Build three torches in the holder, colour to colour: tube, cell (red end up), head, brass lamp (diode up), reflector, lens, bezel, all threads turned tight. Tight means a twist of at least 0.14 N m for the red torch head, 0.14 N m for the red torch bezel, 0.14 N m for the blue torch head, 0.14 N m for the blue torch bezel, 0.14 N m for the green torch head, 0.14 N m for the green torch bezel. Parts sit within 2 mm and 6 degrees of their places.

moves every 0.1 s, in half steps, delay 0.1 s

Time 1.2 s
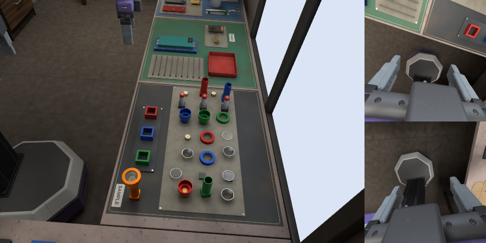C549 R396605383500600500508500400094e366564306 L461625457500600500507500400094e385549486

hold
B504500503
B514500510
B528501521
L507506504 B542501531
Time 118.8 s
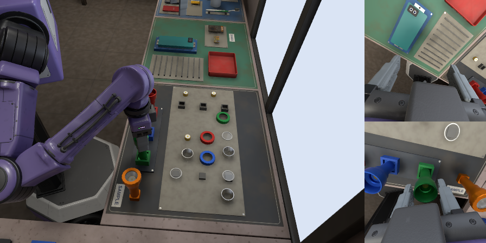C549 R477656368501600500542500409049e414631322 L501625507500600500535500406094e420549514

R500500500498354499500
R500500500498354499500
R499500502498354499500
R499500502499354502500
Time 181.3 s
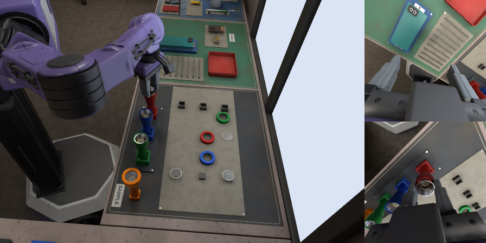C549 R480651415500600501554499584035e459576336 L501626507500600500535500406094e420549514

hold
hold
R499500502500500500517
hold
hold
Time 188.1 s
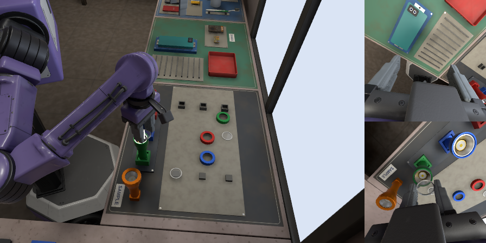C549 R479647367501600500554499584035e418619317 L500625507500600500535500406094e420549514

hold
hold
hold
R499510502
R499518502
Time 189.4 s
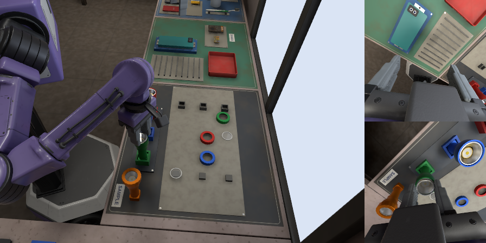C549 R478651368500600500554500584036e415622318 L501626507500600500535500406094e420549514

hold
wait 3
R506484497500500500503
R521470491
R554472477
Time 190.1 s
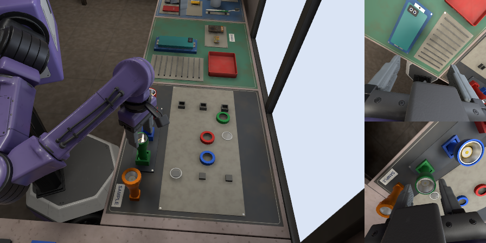C549 R478650367500600500554500584052e416621318 L501625507500600500535500406094e420549514

R586490462
R608520451
R611548451
R594578457
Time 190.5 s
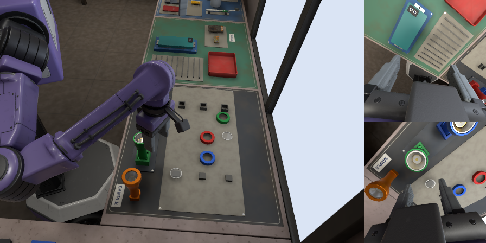C549 R492649361499600500554500584052e423617317 L501625507500600500535500406094e420549514

R568598466499500497500
R540598481
R521582491
R508552498
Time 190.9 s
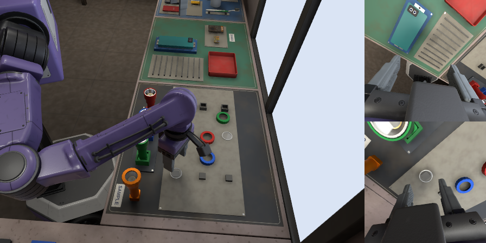C549 R503663356499600500554500584052e428616318 L501626507500600500535500406094e420549514

hold
R500510500
hold
hold
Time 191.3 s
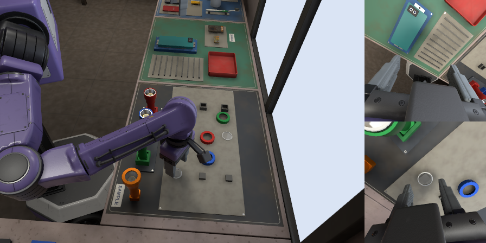C549 R503668356500600500554500584052e428618319 L501625507500600500535500406094e420549514

hold
R500510500
R500524500
R500538500
R500544500
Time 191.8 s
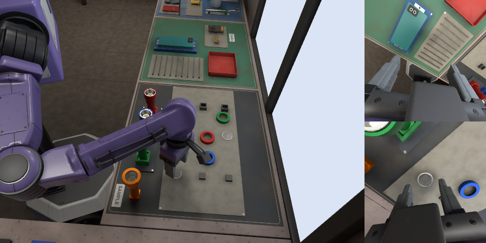C549 R503670356500600500554500584052e428618319 L501626507500600500535500406094e420549514

R500542500e497518505
R500532500498500499500e497516505
R500520500
hold
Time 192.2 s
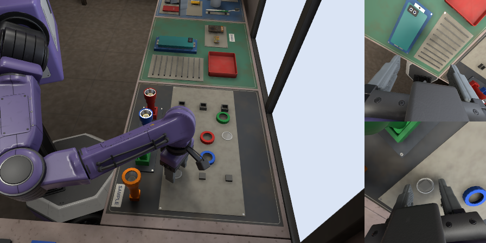C549 R503677356500600500554500584052e428621319 L501626507500600500535500406094e420549514

hold
hold
hold
R500500500500500500481
hold
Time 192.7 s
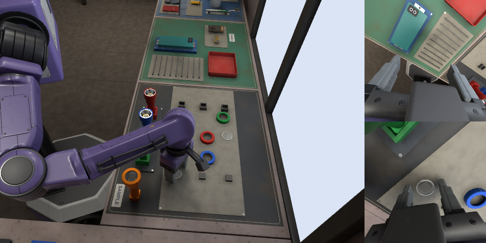C549 R503678356500600499554500584052e427621320 L501626507500600500535500406094e420549514

hold
hold
R500488500
R499470502
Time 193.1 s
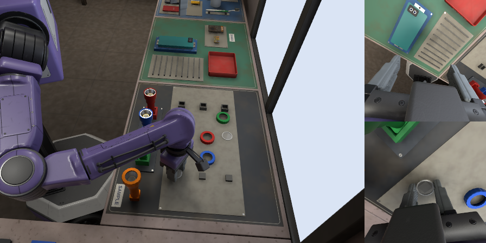C549 R503678356500600499554500584035e428621320 L501626507500600500535500406094e420549514

R498440504
R493410508
R488388518
R478376532
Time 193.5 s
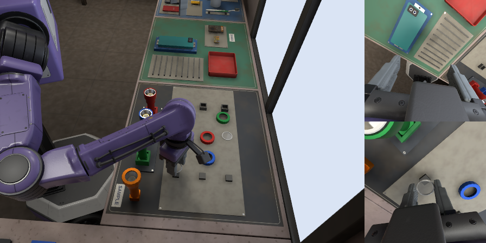C549 R503668356501600499554500584035e428619319 L501626507500600500535500406094e420549514

R465384552
R449402573
R435430590501500503500
R428458604
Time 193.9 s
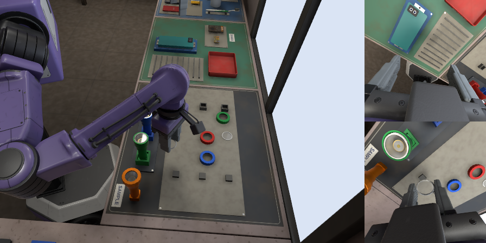C549 R497650365501600499554500584035e430613318 L501626507500600500535500406094e420549514

R422480610
R422494610
R431502599502500501500e530460503
R445508577e528456504
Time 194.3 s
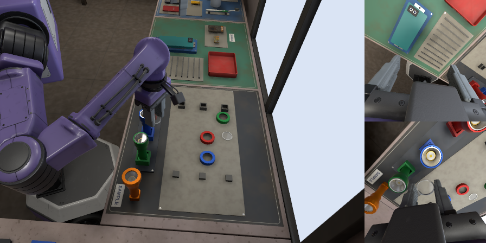C549 R485646383500600499554501584035e434610318 L501626507500600500535500406094e420549514

R463510553e518462501
R478510529
hold
hold
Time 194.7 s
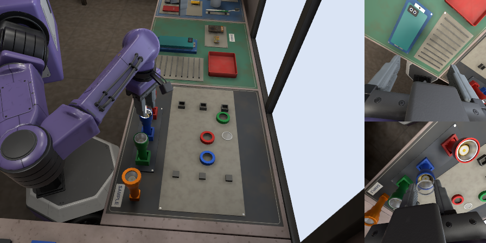C549 R479647391500600500554500584035e438603319 L501625507500600500535500406094e420548514

hold
hold
R499508502
R501516503
R500520500
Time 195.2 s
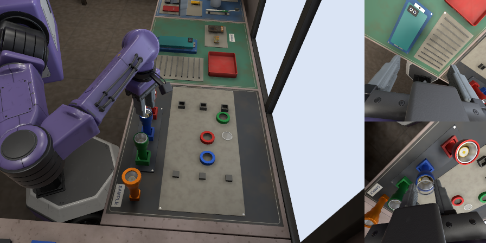C549 R479648391500600500554500584035e438603319 L501626507500600500535500406094e420548514

R502516501
R500510500
hold
hold
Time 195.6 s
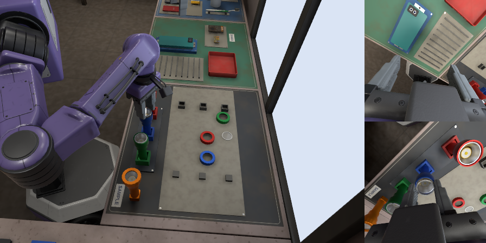C549 R479650392500600500554500584035e438603319 L501626507500600500535500406094e420548514

hold
R500500500500500500514
hold
hold
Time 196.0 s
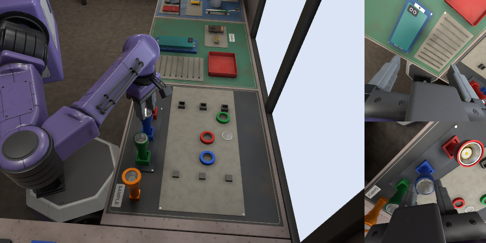C549 R479651392500600500554500584049e438604319 L501626507500600500535500406094e420548514

hold
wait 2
R511486501500500500503
R529474502
R564472503
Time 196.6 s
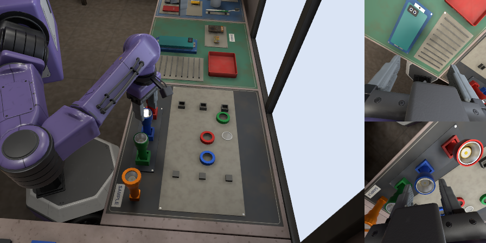C549 R480650392500600500554500584052e438603319 L501625507500600500535500406094e420548514

R600478504
R626490507
R639496507
R646504508
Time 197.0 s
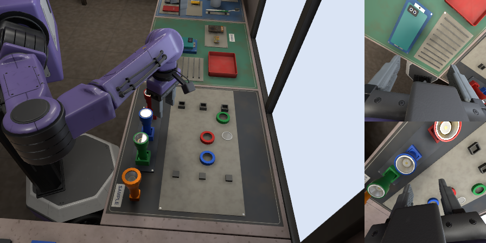C549 R495647392499600500554501584052e446589323 L501625507500600500535500406094e420548514

R647510509
R646520508
R643530509
R639544507
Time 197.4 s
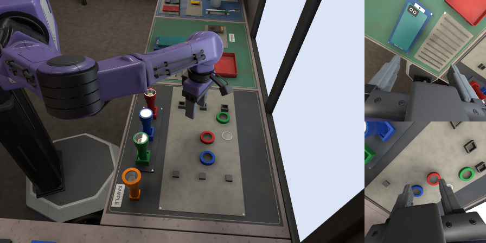C549 R519649393499600500554501584052e458576336 L501625507500600500535500406094e420548514

R632558508
R614578507
R593592505
R560590503
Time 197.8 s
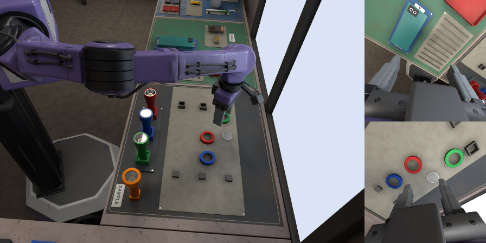C549 R540658394499600500554501584052e471577351 L501626507500600500535500406094e420548514

R534578500
R514550499
R504526497499500497500
hold
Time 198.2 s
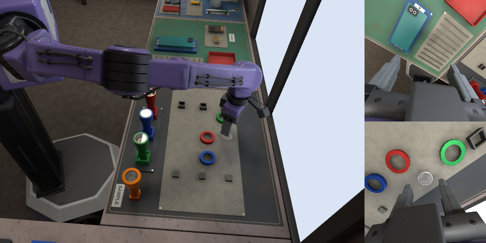C549 R546670395499600500554500584052e476585359 L501626507500600500535500406094e420548514

hold
R500500500
hold
R500506500
R500518500
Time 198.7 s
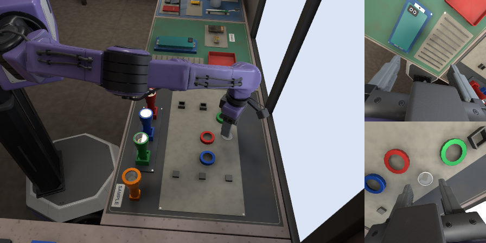C549 R546671394500600500554500584052e476585359 L501626507500600500535500406094e420548514

R500530500
R500542500
R500544500
R500538500
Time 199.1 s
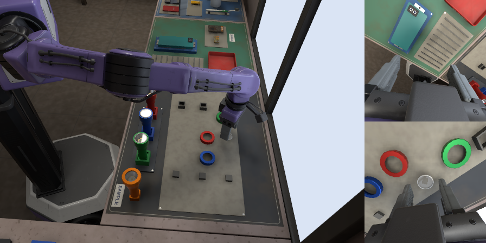C549 R546676394500600500554500584052e477587360 L501626507500600500535500406094e420548514

R500526500
R499514502
hold
hold
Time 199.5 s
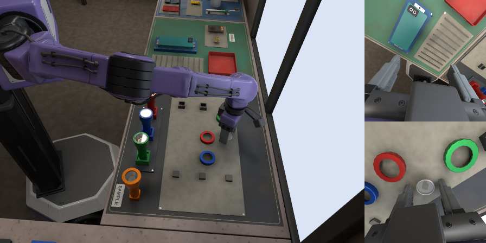C549 R546680395500600500554500584052e478590361 L501626507500600500535500406094e420548514

R500500500
hold
R500500500500500500481
hold
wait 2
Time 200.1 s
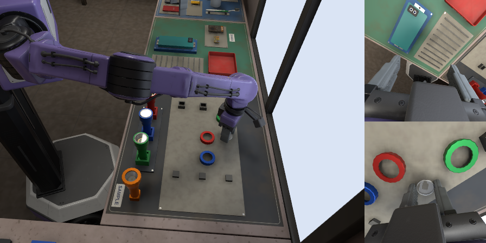C549 R546680395500600500554500584035e478590361 L501626507500600500535500406094e420548514

R500496500
R500480500500500500497
R497456501
R492422502
R481396506
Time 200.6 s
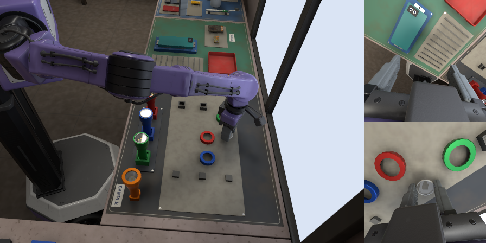C549 R546677395500600500554500584035e477589360 L501626507500600500535500406094e420548514

R463380510
R441380516
R417394523
R397412531
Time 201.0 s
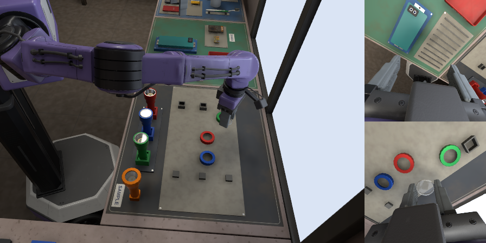C549 R542660396501600500554500584035e473579354 L501626507500600500535500406094e420549514

R381436536
R370458539
R364476542
R361488543
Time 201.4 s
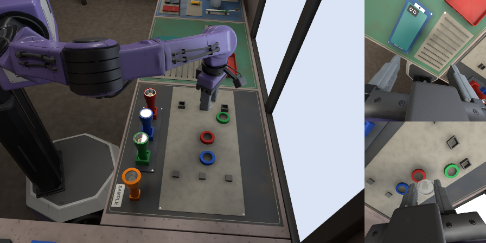C549 R524647401501600500554500584035e465573345 L501626507500600500535500406094e420549514

R359496542
R359500542
R364502542
R372504540502500501500
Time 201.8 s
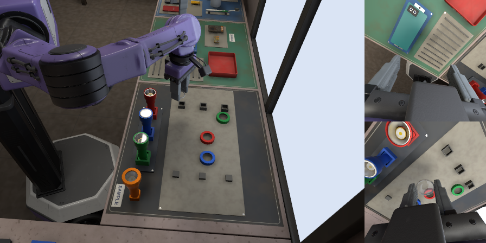C549 R501646408501600500554500584035e459573338 L501626507500600500535500406094e420549514

R394508532
R420512523
R452510513
R476506507
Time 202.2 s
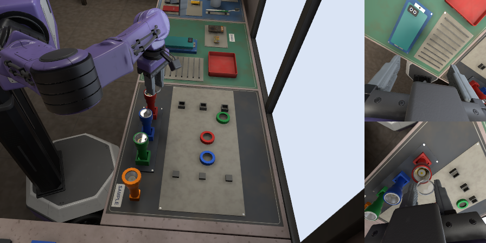C549 R483647414501600500554499584035e457573336 L500625507500600500535500406094e420548514

hold
hold
hold
hold
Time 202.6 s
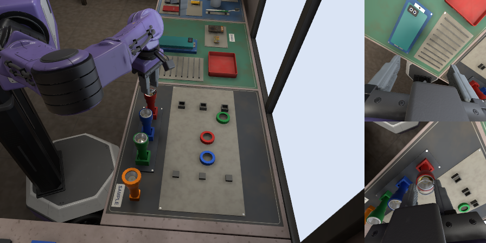C549 R480648415500600501554499584035e458573336 L501626507500600500535500406094e420548514

R500508500
R500516500
R500520500
R502516501
hold
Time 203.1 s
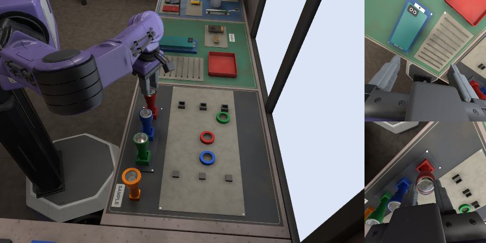C549 R480650415500600501554499584035e458574336 L501626507500600500535500406094e420548514

R500504500
hold
hold
R500500500500500500514
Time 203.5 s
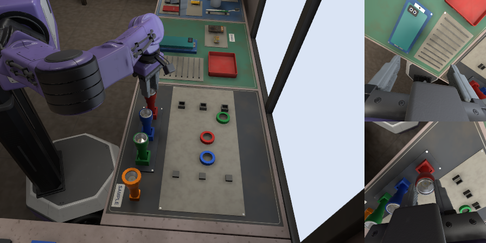C549 R480651415500600501554499584035e458574337 L501626507500600500535500406094e420548514

hold
hold
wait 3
R509486500500492500516
R525474500500482500500
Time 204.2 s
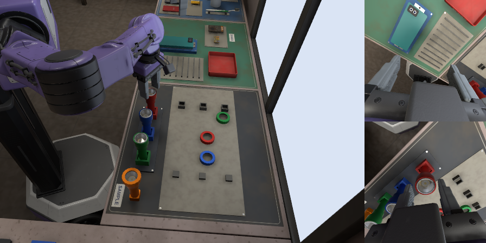C549 R480651415500600501554499584049e458574337 L501626507500600500535500406094e420548514

R561472501500466500500
R593478500500450500500
R623490500500436500500
R634498500500430500500
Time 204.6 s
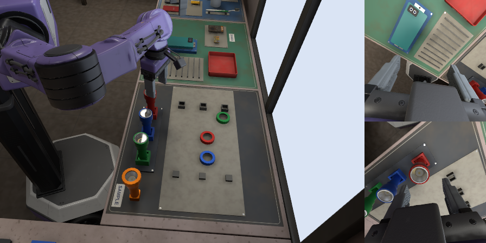C549 R488647415500600501540500592065e459572339 L500625507500600500535500406094e420548514

R639506500500426500500
R639512500500426500500
R639522500501426498500
R639530500501426498500
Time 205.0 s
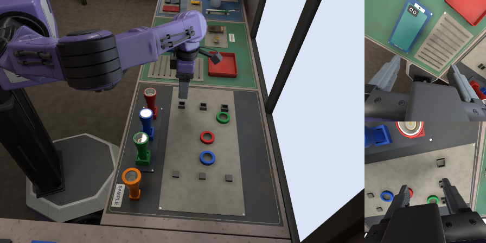C549 R510647415499600500500500600065e466570348 L501626507500600500535500406094e420548514

R634544500499424497500
R628558499499424497500
R607580499499426497500
R585592498501432498500
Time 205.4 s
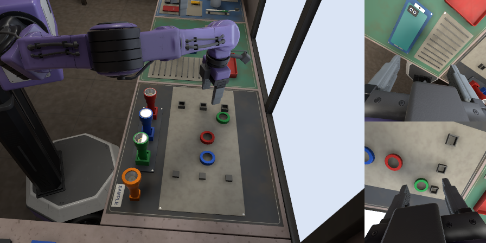C549 R532654415499600500458500591065e474574361 L501626507500600500535500406094e420548514

R555590500501444498500
R530576498501456498500
R512548499
R503524499501486498500
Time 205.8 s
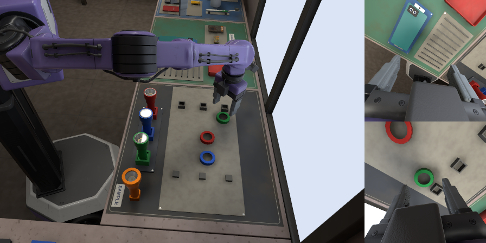C549 R544668415499600499430500572065e480584370 L501626507500600500535500406094e420548514

hold
hold
hold
R501512498
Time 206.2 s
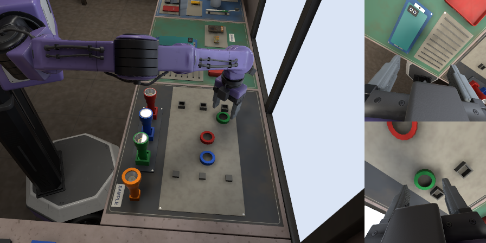C549 R544671415500600500426500567065e480585370 L501625507500600500535500406094e420548514

R501524498
R501536498501502498500
R500542500
R500538500
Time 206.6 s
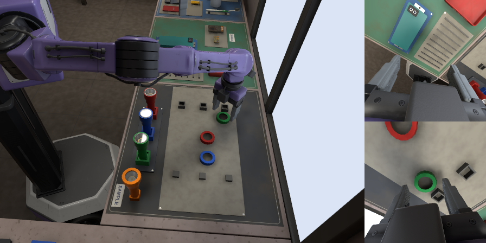C549 R544674414500600500426500567065e480587371 L501626507500600500535500406094e420548514

R500532500
R500520500
R500510500
hold
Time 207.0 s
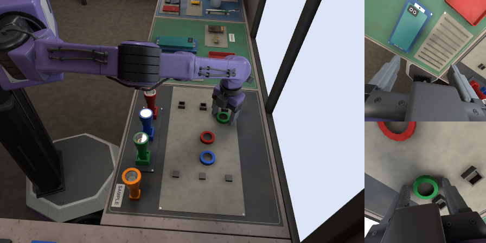C549 R544679414500600500426500568065e481590371 L501626507500600500535500406094e420548514

hold
R500498500500500500479
hold
hold
